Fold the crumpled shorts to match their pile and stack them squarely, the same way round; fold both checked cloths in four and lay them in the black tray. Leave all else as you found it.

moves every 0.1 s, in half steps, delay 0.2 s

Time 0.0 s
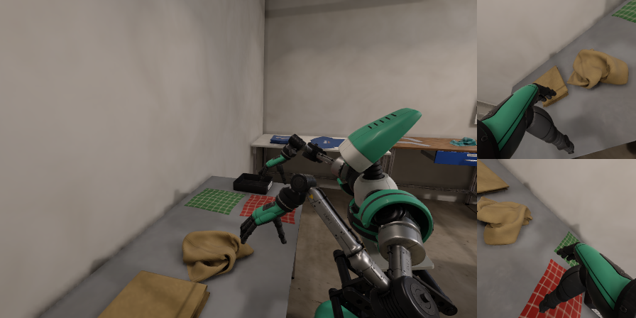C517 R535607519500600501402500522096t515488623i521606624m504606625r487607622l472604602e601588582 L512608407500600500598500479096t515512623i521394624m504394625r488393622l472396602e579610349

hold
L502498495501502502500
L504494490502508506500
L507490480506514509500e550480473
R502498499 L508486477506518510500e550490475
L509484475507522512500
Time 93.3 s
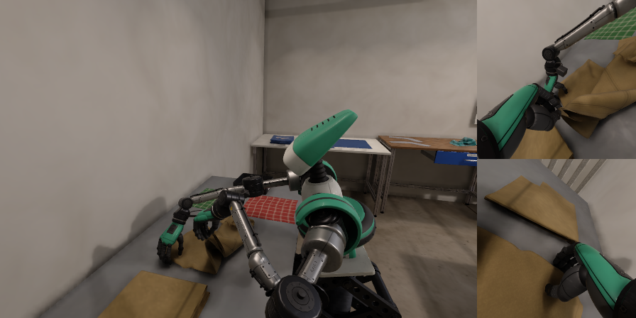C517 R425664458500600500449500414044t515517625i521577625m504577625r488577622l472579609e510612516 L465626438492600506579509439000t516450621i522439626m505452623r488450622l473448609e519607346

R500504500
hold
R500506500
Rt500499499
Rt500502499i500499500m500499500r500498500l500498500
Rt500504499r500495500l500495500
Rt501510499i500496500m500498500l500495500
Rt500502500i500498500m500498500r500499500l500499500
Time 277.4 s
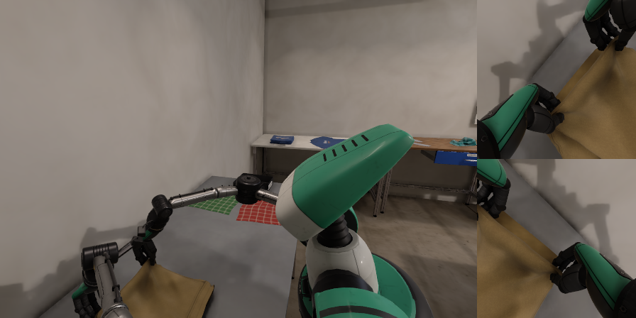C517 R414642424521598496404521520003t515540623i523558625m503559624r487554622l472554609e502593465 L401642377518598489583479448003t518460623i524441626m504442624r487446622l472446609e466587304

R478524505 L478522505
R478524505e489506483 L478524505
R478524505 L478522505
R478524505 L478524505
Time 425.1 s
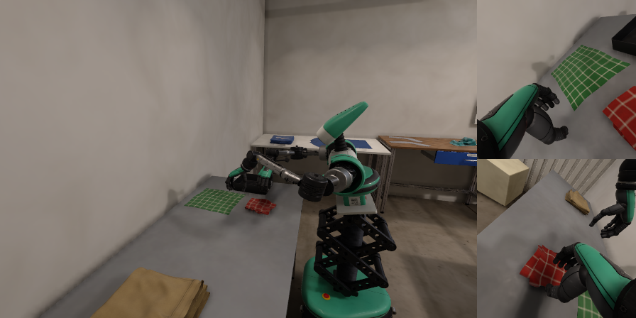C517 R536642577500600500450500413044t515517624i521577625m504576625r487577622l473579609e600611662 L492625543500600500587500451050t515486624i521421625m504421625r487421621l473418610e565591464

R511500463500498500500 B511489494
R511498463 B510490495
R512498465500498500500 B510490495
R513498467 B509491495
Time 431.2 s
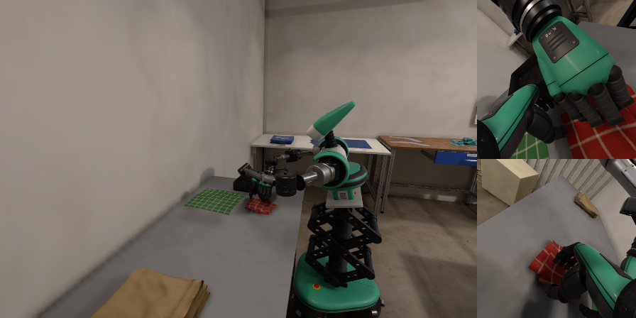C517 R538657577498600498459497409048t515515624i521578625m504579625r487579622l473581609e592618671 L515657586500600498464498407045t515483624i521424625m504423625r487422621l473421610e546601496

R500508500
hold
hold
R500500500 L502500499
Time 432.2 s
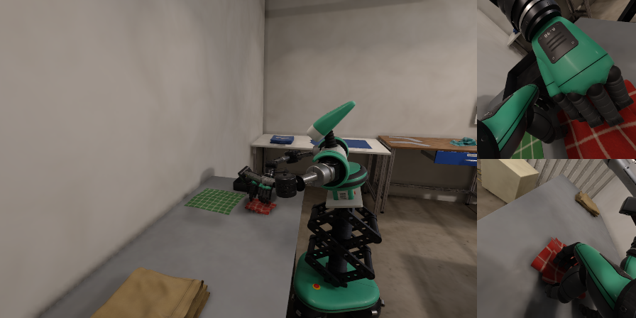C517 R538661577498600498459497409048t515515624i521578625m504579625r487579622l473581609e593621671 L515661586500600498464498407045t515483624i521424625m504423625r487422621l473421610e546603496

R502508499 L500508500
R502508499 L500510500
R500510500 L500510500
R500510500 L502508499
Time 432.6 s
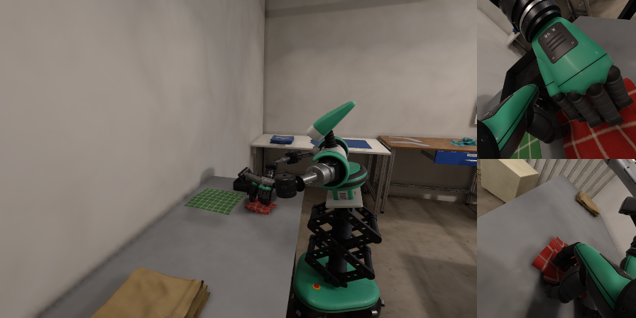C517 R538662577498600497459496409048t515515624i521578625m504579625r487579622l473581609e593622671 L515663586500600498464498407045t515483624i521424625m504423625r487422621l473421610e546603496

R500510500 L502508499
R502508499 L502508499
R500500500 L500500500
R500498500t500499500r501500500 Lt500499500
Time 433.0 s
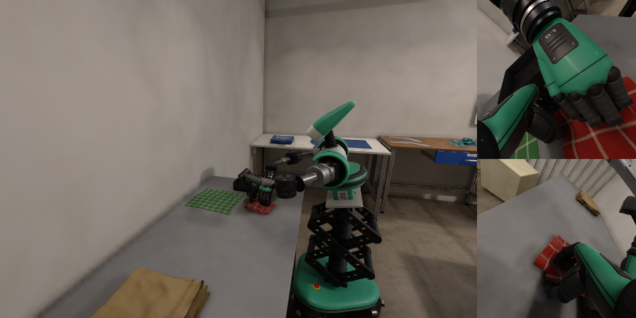C517 R538664577498600497459496409048t515515624i521578625m504579625r487579622l473581609e593623671 L515664586499600498464498407045t515484624i521424625m504423625r487422621l473421610e546604496

Ri499501500
hold
hold
hold
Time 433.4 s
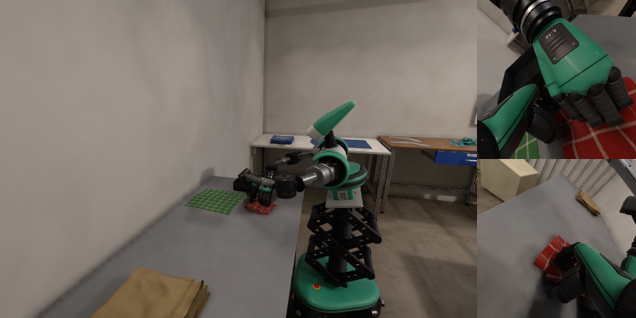C517 R538664577498600497459496409049t515515624i521579625m504579625r488579622l473581609e593623671 L515664586499600498464497407045t515483624i521424625m504423625r487422621l473421610e546604496

hold
R500502500
R500504500 L500504500
Ri501500500
R500504500m501500500 L500506500t500499501
R500506500m501501501
hold
Ri500500501r499500500
hold
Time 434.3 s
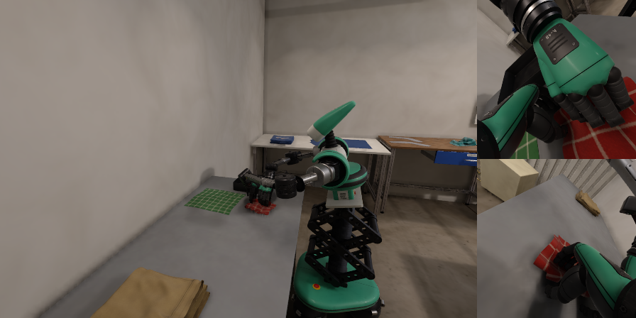C517 R538664577498600497459496409049t515515624i521579625m504579625r488579622l473581609e593623671 L515664586499600497464497407045t515483625i521424625m504423625r487422621l473421610e546604496

hold
R500508500t500500501 Lt499498499
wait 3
R500508500t500501500i500499500m500499500r500497500l500497500 Lt500499500r500503500l500502500
R499506498t500505499i500496499m500498499r500493500l500493500 L499506498t500494500i500503500m500501500r500506500l500505500
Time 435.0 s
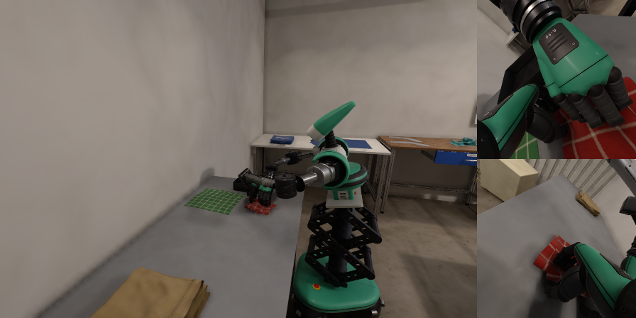C517 R538664577498600497459496409049t515515625i521578626m504579626r487579622l473581609e593623671 L515664586499600498464497407045t515483624i521424625m504423625r487422621l473421610e546604496

Rt501512498i500493499m500497499 L499506496t501487498i500506499m500503499
R499506496t501522496i500488498m500494499r500495500 L498506494t502477495i500512498m500506499
R499504496t501520496i500488498m500494499r500497500l500497500 L498504494t502478495i500511498m500507499r500503500l500503500
R499504496t502524493i499484497m500491499r500496500l500496500 L499504496t502477493i500513498m500508499r500504500l500504500
R499504498t502518494i499486497m500491499r500494500l500494500 L499502496t501481493i500512497m500509498r500505500l500506500
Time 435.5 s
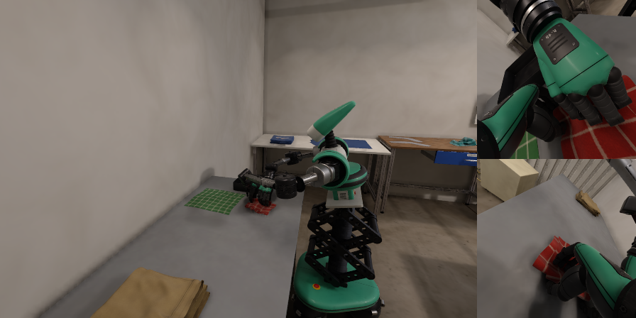C517 R537665576498600497459496409033t516525623i521573625m504575624r487573622l473574609e593623670 L514665586499600497464497407030t516473623i521430624m504426624r487428621l473426610e546604496

R499504496t501511496m500493499r500494500l500493500 L499502496t501488496m500508499r500506500l500506500
R499504496t500504499i500493499m500495500r500493500l500493500 L499502496t500494498i499508498r500506500l500506500
R499504496t499501500i500495499l500495500 L499504496t500497500i499507499r500505500l500505500
R499506496t500503499i500494499m500497500r500495500l500496500 L498506494t500498501m500502501r500504500l500504500
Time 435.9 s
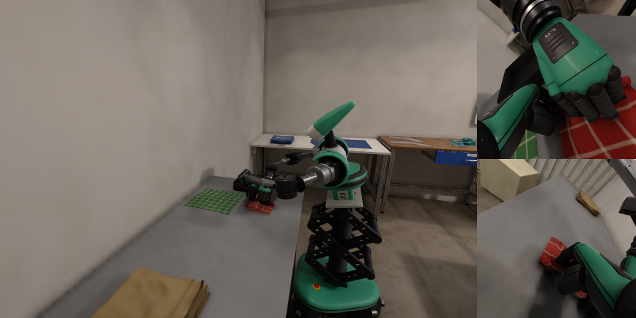C517 R537665575498600497459496409003t517544619i520561623m504565623r487567622l472569609e593623669 L514665585499600498464498407001t517453618i521438623m504436623r487433621l473432610e546604495

R499506496501500497500t500504500m500497500r500496500l500497500 L498506494t500499501r500503500l500503500
R498506494t500509497i500492498m500496499 L497508493500500500500t500495499i500510498m500503500r500503500l500503500
R498506494t501513495i500490497m500495499l500498500 L497508493m500504499r500503500l500503500
Rt501512495r500497500l500498500 L497508493t500496499r500503500
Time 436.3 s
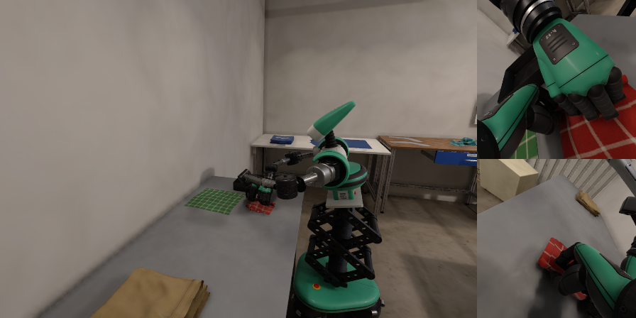C517 R537665575498600497459496409003t517542620i520559623m504562623r487561622l472563609e592623669 L514665585499600498464498407000t517453619i521438624m504439624r487439621l473437610e546604495

R497506499t500510496i500491497l500498500 L498508494t500498500m500503500l500502500
Rt500508497i500492498m500497500l500498500 Lt499500500i499508498m500501500r500502500l500502500
Rt500507498i500493498r500498499 Lt499502501i499507498r500502500
Rt500505499i500494499m500498500l500499500 Lt499504502i500505499l500502500
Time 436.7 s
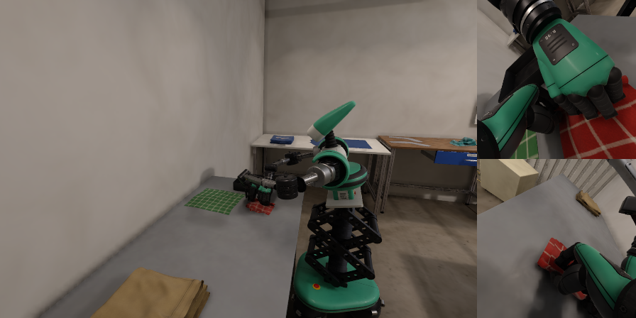C517 R537665574499600497459496409002t517543620i521558624m504560623r487559622l472560609e592623668 L514665584499600499464499407000t517454620i521439625m504441624r487442621l473440610e547604495

Rt499503500i500495499r500497500l500499500 Lt499506503i500504499m500499501
Rt499502500i500496499l500498500 Lt499506502i500503499
Rt499501500i500497499m500499500 Lt500505502
R500508500t499500500r501498499 Li500502500r500501500
Rt499499500i500499500 Lt500503501
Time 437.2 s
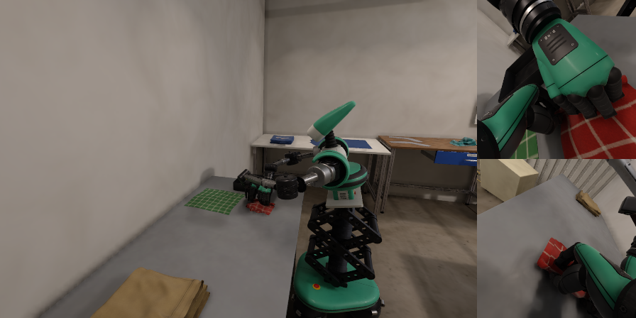C517 R536664574499600497459496409003t517540622i521557624m504559624r487557622l472558609e592623668 L514665584499600499464499407004t515459622i521440625m504440625r487444621l472443610e547604495

Rt499498501i500500501m500501501 Lt500504501i500501500
Rt499497501i500501501r500499500 Ll500501500
hold
Rl500499500 Lt500503501
Rt499499501r500499500
hold
Lt500504501
Rm500500501r500498500
Rt500502499i500500501l500499500 Lt500502501
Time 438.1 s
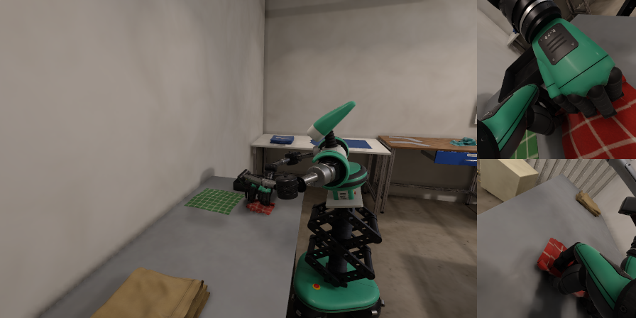C517 R536664574498600497459496409008t515534625i521556625m504558625r487554622l472556609e592623668 L514665584499600498464498407007t515462623i521441625m504440625r487445621l472444610e547604495

R500506500t500507498i500498500m500499500 L499506496t500495499i500504499m500502500
Rt501510497i500496499m500498500 Lt501488496i500508498m500504499
L499504498t502484494i499510497m500505498
R501504502t501511496i500495498m500497499r500498499 Lt502482492i499512496m501505498r500501500
Rt502520492i500490496m500495498l500499500 Lt504476488i499516493m501506497l500501500
Rt503530485i499485493m500492496 Lt504475488
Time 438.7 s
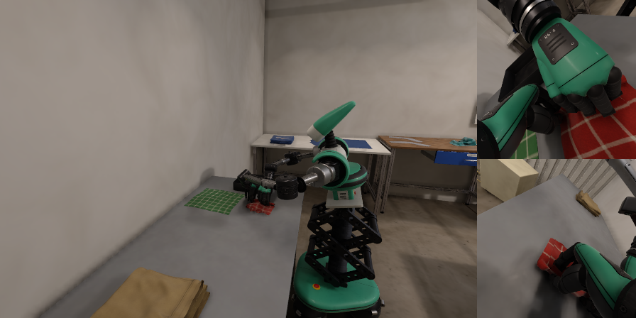C517 R536664574498600497459496409004t516538624i521555625m504557625r487554622l472555609e592623668 L514665583499600498464498407000t515458622i521442625m504444624r487445621l472444610e547604494

Ri499484493 Li499517493r500501500
hold
Rm501493497 Lt504478488i498519493m500503499r500502500l500501500
Rt503529486r500497500l501499500 L500504500
Ri498483493m501492497
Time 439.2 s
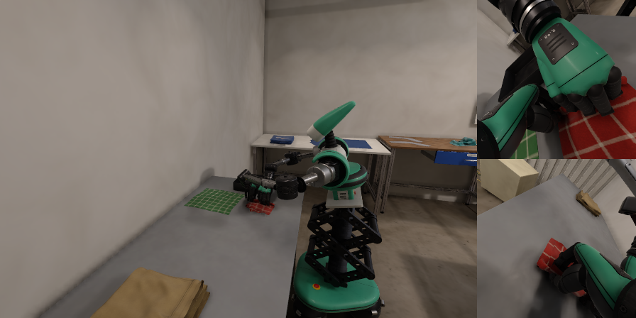C517 R536664574499600497459497409001t516540623i522555625m504556624r487554622l472554609e592623668 L513665584499600498464498407000t515453621i523442625m505448622r487447622l472445610e547604494

Lt504478488m500504499l500501500
R500504500
Rt502530485l500499500 Li496519492
Rr501497499 Lr500501500l500501500
Rm500491496
R500498500 L499498498
R501490497 L498490494
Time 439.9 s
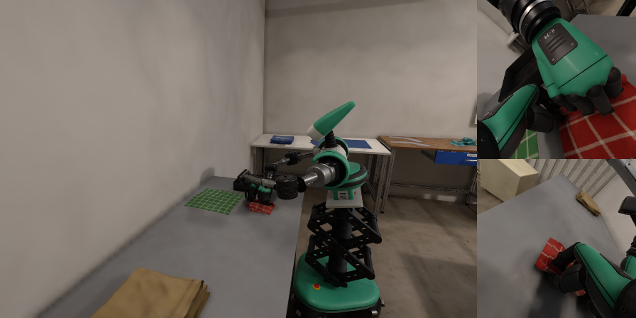C517 R536664574499600497459497409001t517539623i525554625m504556625r487554623l473552609e592623668 L514665584499600498464498407000t514453621i523442626m504448623r487448621l472446610e547604494

R500476494t502531485 L497476493
R500462489r500497499 L498460490
R499452487 L498450490
R498450490i494483492 L499450492
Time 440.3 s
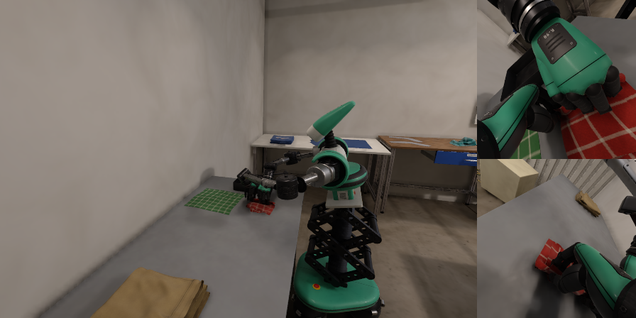C517 R536661573499600497459497409001t517539623i525555625m504556625r487553623l473552609e591622667 L513662582499600498464498407000t514453621i523442626m504448623r488449621l472447610e547604494

R498448494r501497499l500499500 L498450494
R499450498i497481492 L499450498m500504498
R500448500 L500450500
R500450500 L498450501
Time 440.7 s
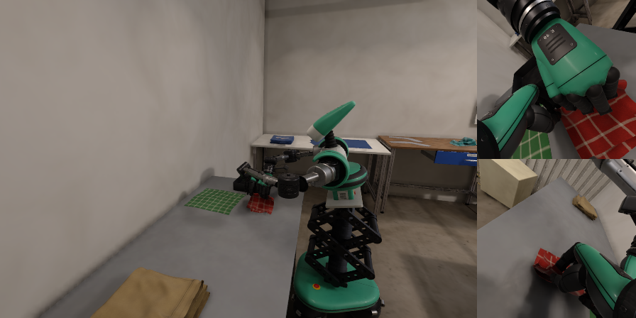C517 R536651571499600497459497409000t514540623i516556625m503555625r487552623l473552609e589618666 L513651581499600498464498407000t514453621i523442626m504448623r488449621l472447610e548601492

R498450501 L498450501e499480503
R499450503 L499450503
R497450503r500497499 L497450503i497520492
R499450503e493470499 L497450503
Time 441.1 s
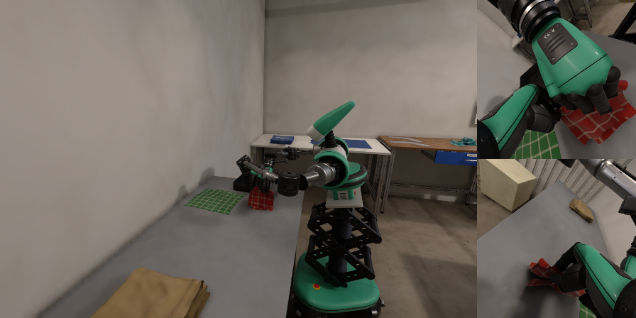C517 R535641571499600497459497409000t515540623i516556625m503555625r487552623l473551609e588613665 L513641581499600498464498407000t514453621i523442626m504448623r488449621l472447610e548599492

R497450503 L497450503
R497448503 L495450504t506477488
R498448505 L496450506
R498450505 L496450506
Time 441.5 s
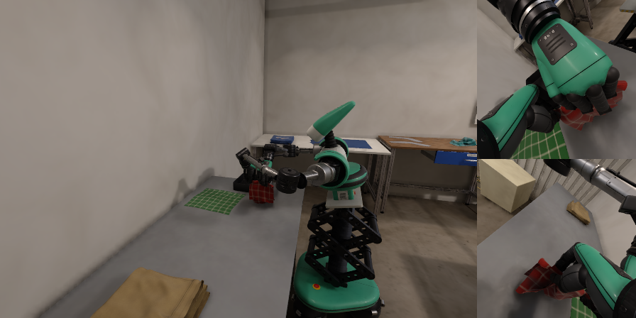C517 R535631572499600497459497409000t515540623i516556626m503555625r487552623l473551609e587608665 L512631582500600498464498407000t512453621i519442626m504448623r488449621l472447610e547596494

R499450507 L496450506i500521491r500501500l500501500e494478513
R499450507 L495450509m501505498
R497454508 L495454509
R498466505 L497466508
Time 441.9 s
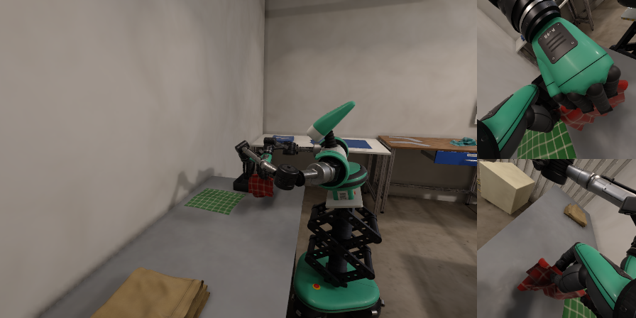C517 R534621573499600497459497409000t515540623i516556625m503555625r487552623l473551609e586603664 L511621583500600498464498407000t512453621i517441626m504448623r487449621l472447610e546593496

R500478504 L497480503
L499490503t507477488
hold
hold
